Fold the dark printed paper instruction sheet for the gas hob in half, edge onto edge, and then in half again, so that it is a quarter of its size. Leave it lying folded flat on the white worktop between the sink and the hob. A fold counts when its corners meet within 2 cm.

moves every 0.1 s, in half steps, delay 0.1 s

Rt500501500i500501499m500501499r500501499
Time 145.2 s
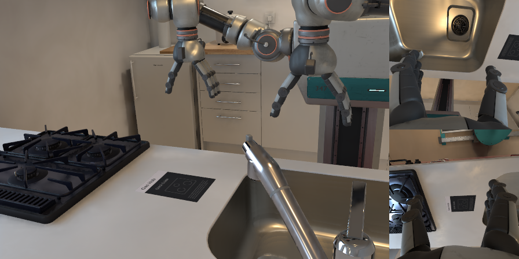C520 R493569530500600500592500461126t500425645i523574647m500574647r477574647e482510612 L558565447500600500408500539126t500576645i523426647m500426647r477426647e640520448

Rt500496497i500513493m500513493r500513493
Rt500509503i500514493m500514493r500514493
Rt500523507i500514493m500514493r500514493
Rt500523507i500513492m500513492r500513492
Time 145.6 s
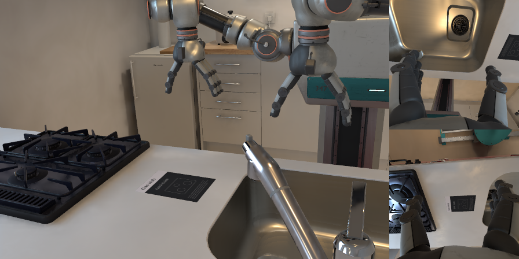C520 R493569530500600500592500461126t500427645i523585641m500585641r477585641e482510612 L558565447500600500408500539126t500576645i523426647m500426647r477426647e640519448

Rt500526505i500513491m500513491r500513491
Rt500528502i500512491m500512491r500512491
Rt500527501
Rt500525499i500506495m500506495r500506495
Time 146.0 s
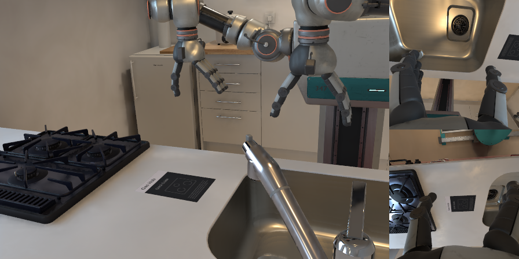C520 R493569530500600500592500461123t500457652i523599632m500599632r477599632e482510612 L558565447500600500408500539126t500576645i523426647m500426647r477426647e640519448

Rt500525497
Rt500525495
Rt500525492
Rt500525490
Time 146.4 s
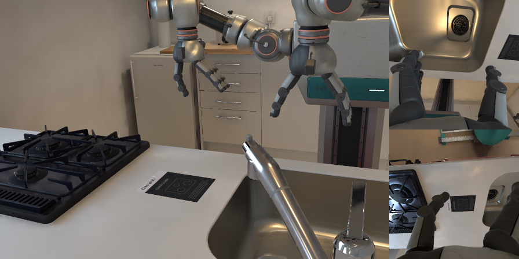C520 R493569530500600500592500461100t500485649i523603628m500603628r477603628e482510612 L558565447500600500408500539126t500576645i523426647m500426647r477426647e640520448

Rt500524487 Lt500499500i500502500m500502500r500502500
Rt500523484 Lt500504497
Rt500520483 Lt500491503i500504501m500504501r500504501
Rt500515484 Lt500477507i500505501m500505501r500505501
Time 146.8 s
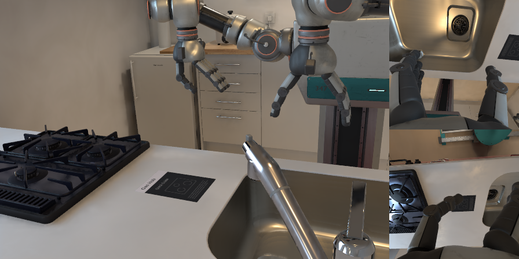C520 R493569530500600500592500461074t500511636i523603628m500603628r477603628e482510612 L558565447500600500408500539126t500576644i523428647m500428647r477428647e640520448

Rt500511485 Lt500477507i500505501m500505501r500505501
Rt500508486 Lt500474506i500505501m500505501r500505501
Rt500505486 Lt500471501i500505500m500505500r500505500
Rt500503488 Lt500471500i500505500m500505500r500505500
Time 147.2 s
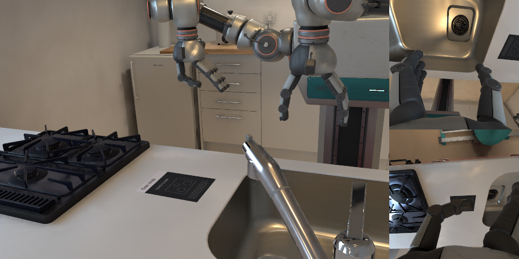C520 R493569530500600500592500461060t500525618i523603628m500603628r477603628e482510612 L558565447500600500408500539101t500552652i523433648m500433648r477433648e640520448

Lt500471497i500504500m500504500r500504500
Rt500501496 Lt500472494i500505500m500505500r500505500
Rt500500497 Lt500473491i500505500m500505500r500505500
Rt500499498 Lt500474489i500505500m500505500r500505500
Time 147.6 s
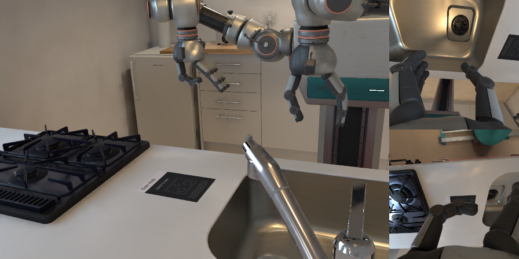C520 R493569530500600500592500461058t500527608i523603628m500603628r477603628e482510612 L558565447500600500408500539062t500520649i523440648m500440648r477440648e640520448

Rt500498498 Lt500475487i500505500m500505500r500505500
Lt500477485i500505500m500505500r500505500
Rt500499498 Lt500479482i500505499m500505499r500505499
R497504500499502499500t500499498 Lt500481481i500504499m500504499r500504499
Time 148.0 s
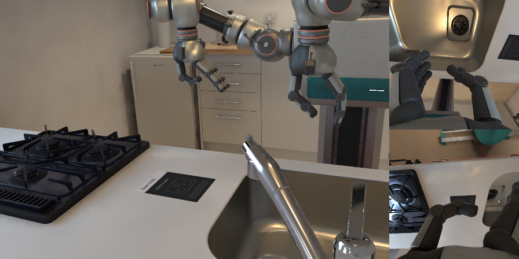C520 R493569530500600500592500461060t500525606i523603628m500603628r477603628e482510612 L558565447500600500408500539029t500492635i523445648m500445648r477445648e640520448

R494508500496504496500t500499497 Lt500484481i500504499m500504499r500504499
R490512499496508493500t500499497 Lt500489483
R487520499493510490500t500499497
R487526496491512489500t500500497 Li500501500m500501500r500501500
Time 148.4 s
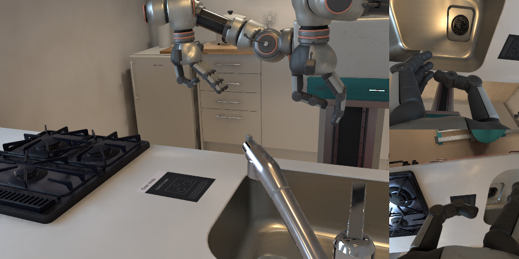C520 R491572529504600497590495457061t500524603i523603628m500603628r477603628e481514613 L558565447500600500408500539007t500474615i523450647m500450647r477450647e640520448

R487532493491514486500t500500497e486554511 Lt500499495
R490538487491514483500t500500497e482566507 Lt500500496
R493546479491512480500t500499497e479576502 Lt500501498
R500550469491512480500t500499497e477580489 Lt500502498
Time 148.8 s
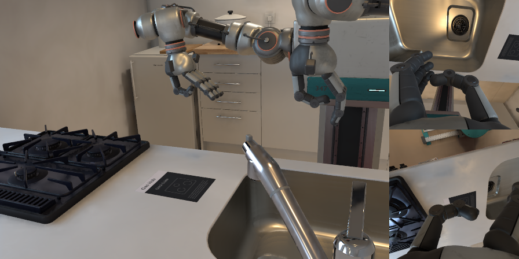C520 R489579527516598489584481449061t500524599i523603628m500603628r477603628e478526616 L558565447500600500408500539005t500473607i523450647m500450647r477450647e640520448

R507554459491510480500e477582480 Lt500502498
R518556450493506479500t500500498e476578465 Lt500501497
R528554440494502480500t500500499 Lt500500496
R536552432497500483500e478566437 Lt500500496e500500500
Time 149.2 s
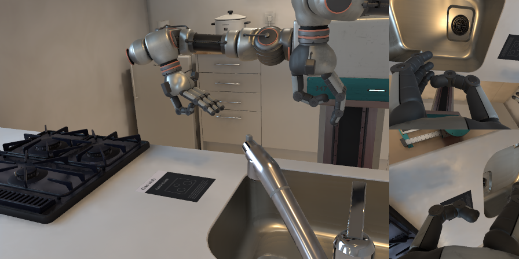C520 R492591517531594482576465445062t500523597i523603628m500603628r477603628e473544611 L558565447500600500408500539006t500474604i523450647m500450647r477450647e640520448

R543550425500496486500e478560425 Lt500500498
R550542420500492492500e481540411 Lt500500499
R556538420501492496500e486526405
R556532423503490500500e491510398 Lt500500498
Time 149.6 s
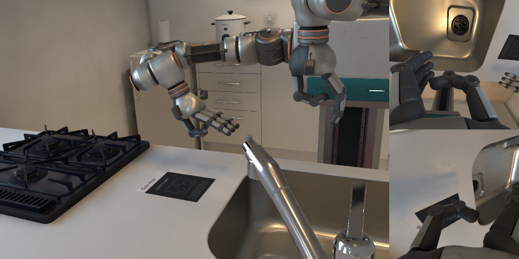C520 R502602500540590484575458448062t500523596i523603628m500603628r477603628e468556594 L558565447500600500408500539006t500475601i523450647m500450647r477450647e640520448

R556528429504488504500e495496400 Lt500501497
R549520433504488510500e499480404
R539516440506490514500e505466404
R531512449506490520500e509458411
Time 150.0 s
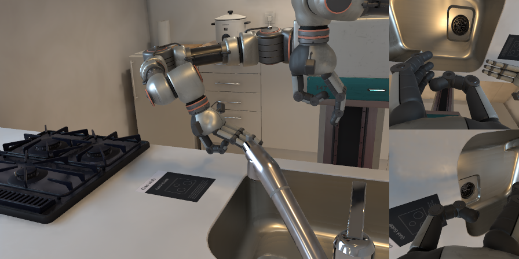C520 R514608484537593491581464454062t500523596i523603628m500603628r477603628e467556571 L558565447500600500408500539007t500475599i523450647m500450647r477450647e640519448

R521508456504492521500e513450421 Lt500500501e500500500
R510504462503494523500e518446431
R501500467503494523500e519444440 Lt500499501
R494498472503496523500e518448453 Lt500499502
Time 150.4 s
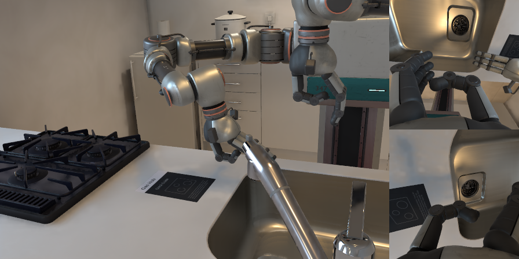C520 R517609475521598497588480458062t500523596i523603628m500603628r477603628e470545553 L558565447500600500408500539007t500475600i523450647m500450647r477450647e640519448

R490496479502498521500e519450460
R489494483500498517500e517458472
R489492486502500513500e514470477 Lt500500499
R491494492502500510500e510480484 Lt500501498
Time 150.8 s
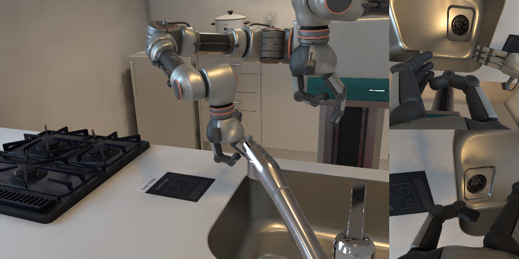C520 R515608470507600498591493459062t500523596i523603628m500603628r477603628e474534544 L558565447500600500408500539006t500474601i523450647m500450647r477450647e640520448

R496498496500500506500e506488491
hold
hold
hold
L501500499t500500501
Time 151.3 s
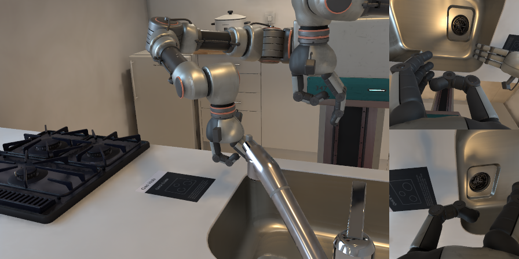C520 R514608469503600499591497459062t500523596i523603628m500603628r477603628e475532542 L558565447500600500408500539007t500475599i523450647m500450647r477450647e640519448

R500502500 L510504498503500506500
L521510498506500514500t500499502
R500504500 L533518498509500523500
R501506499 L541522495513500530500
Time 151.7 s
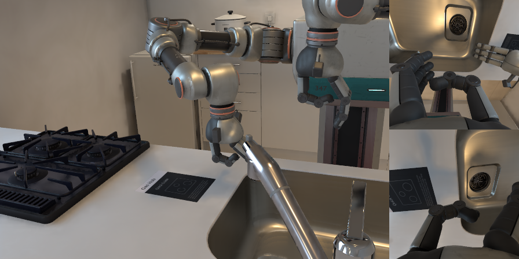C520 R514608469503600499591496459062t500523596i523603628m500603628r477603628e475532542 L561567447493600503408492539007t500475600i523450647m500450647r477450647e645521445

R501506499 L541528495514500531500t500500499
R500508500 L538532495514500531500t500501498
R499508501 L535536495514500531500
R499508501 L534536497514502531500
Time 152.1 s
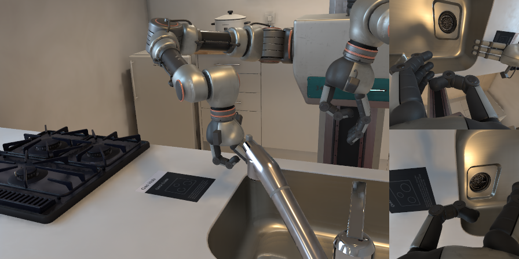C520 R514610469503600499591496459062t500523596i523603628m500603628r477603628e475532542 L569573446469594512413467537007t500475600i523450647m500450647r477450647e666531436

R500506500 L531538497514502531500
R500506500 L530542495514500531500
R500508500 L528544494514500531500t500500501
R500508500 L525544494514500531500t500499501
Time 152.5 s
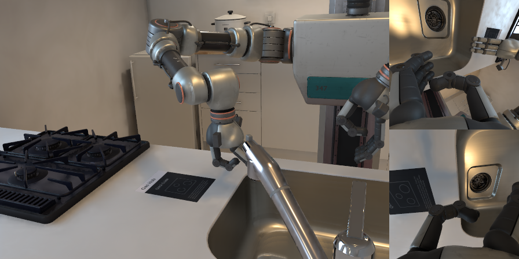C520 R514611469503600499591496459062t500523596i523603628m500603628r477603628e475533542 L575582446448583522424444533007t500475599i523450647m500450647r477450647e685547434

R500506500 L523544494514500531500t500499502
R500506500499500501500 L523546494514500531500
R500508500 L523548494514502531500
R500506500 L520548494514500531500t500500499
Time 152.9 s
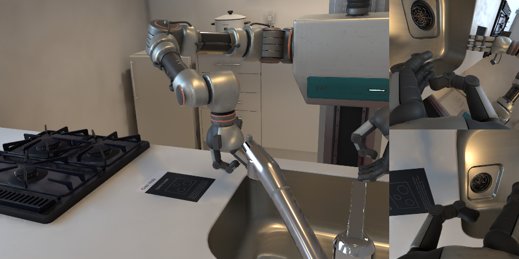C520 R514613469503600498591497459062t500523596i523603628m500603628r477603628e475534542 L580591445430565530440424526006t500475601i523451647m500450647r477450647e701565437

R500504500 L514540494512500525500t500501498
R500504500 L511528497507500518500
L506514500
hold
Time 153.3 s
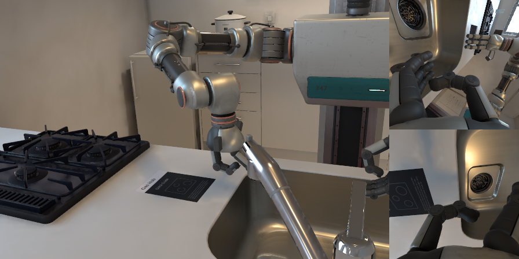C520 R514614469503600498591497459062t500523596i523603628m500603628r477603628e475534542 L583599444421550534454414520007t500475599i523450647m500450647r477450647e709579444

hold
Lt500500501
Lt500499501 B500493500
Lt500499502 B500482500
R496502501 L496500501500500500500 B500470500
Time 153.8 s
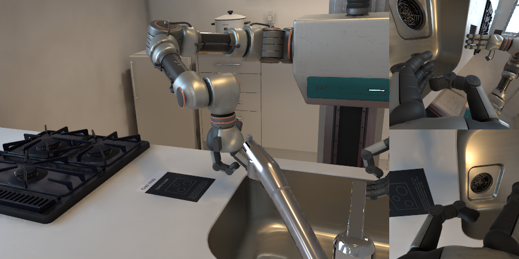C520 R513614470502600498591497459062t500523596i523603628m500603628r477603628e474534542 L583599444420550534454413520007t500475600i523450647m500450647r477450647e709580445

L492500503 B500459499
Lt500500499 B499449499
Lt500501498 B499442500
B500439500
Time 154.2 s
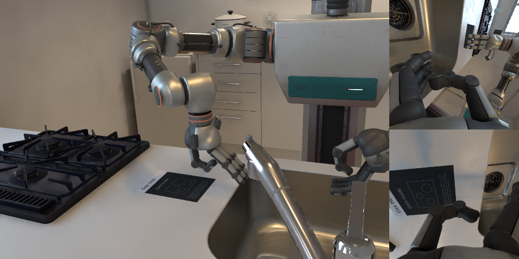C520 R497614477503600498591497459062t500523596i523603628m500603628r477603628e459534549 L566599451420550534454413520006t500474601i523450647m500450647r477450647e693580451

B500438499
B500439499
B500443500
Lt500499501 B500449500
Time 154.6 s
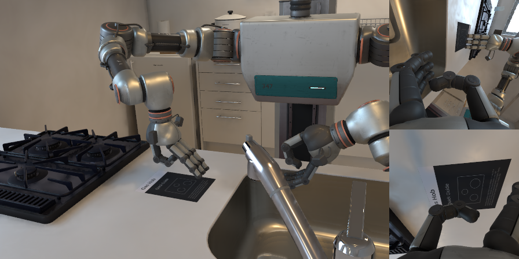C520 R471614488503600498591497458062t500523596i523603628m500603628r477603628e433534560 L540599462421550534454413520007t500475599i523450647m500450647r477450647e667580462

B500457500
Lt500499502 B500467500
B500479500
hold
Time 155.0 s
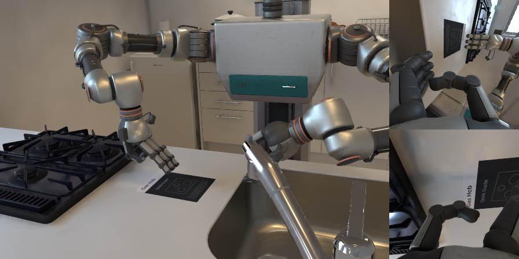C520 R453614496503600498591496458062t500523596i523603628m500603628r477603628e415534568 L522599470421550534454414520006t500475600i523450647m500450647r477450647e649580470

Lt500500499
Lt500501498
hold
hold
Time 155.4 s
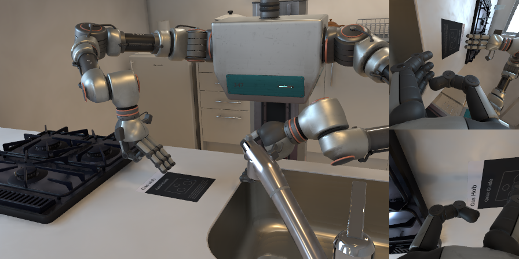C520 R452614496503600498591497458062t500523596i523603628m500603628r477603628e413534569 L521599470420550534454413520006t500475600i523450647m500450647r477450647e647580471

hold
hold
Lt500500501
Lt500499501
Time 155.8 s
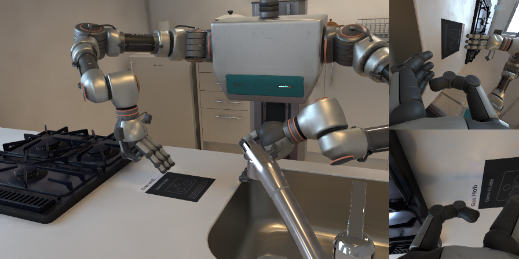C520 R451614496503600498591497458062t500523596i523603628m500603628r477603628e413534569 L521599471421550534454413520007t500475599i523450647m500450647r477450647e647580471

Lt500499502
R500502500
R504520496 L500508500
R508540491 L500518500t500500499
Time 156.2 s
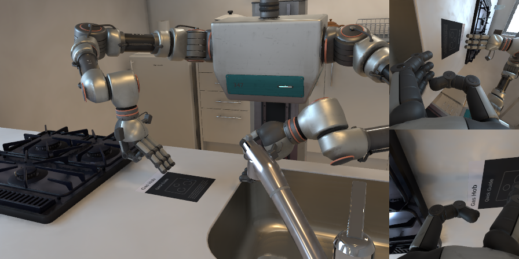C520 R451614496503600498591497458062t500523596i523603628m500603628r477603628e413534569 L521599471421550534454413520007t500475600i523450647m500450647r477450647e647580471

R506542491501498499500 L500530500t500501498
R501532496 L499538499
R501524501500500500500 L499540499
R501520501 L500540500
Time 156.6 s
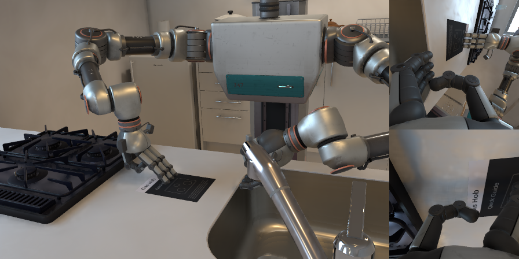C520 R453622495503600499591496459062t500523596i523603628m500603628r477603628e414538566 L521605471421550534454413520007t500475599i523450647m500450647r477450647e647584472

R500516500 L500540500
R500510500 L501542499t500499501
R510508498 L500534497
R524506493 L500524500t500499502
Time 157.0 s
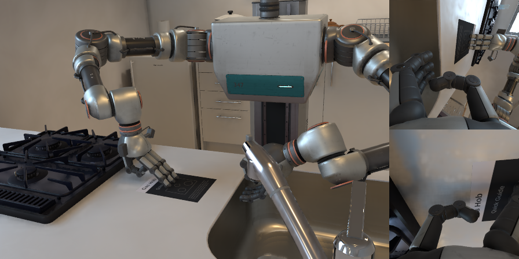C520 R453625495504600498591495459064t500523596i523605627m500605627r477605627e414540565 L521614471420550534454413520007t500475599i523450647m500450647r477450647e647588474

R542506488 L499512501
R558504484501498504500 L497504500
R564504484 L494502500t500500499
R565504482e535492445 L494500500t500501498
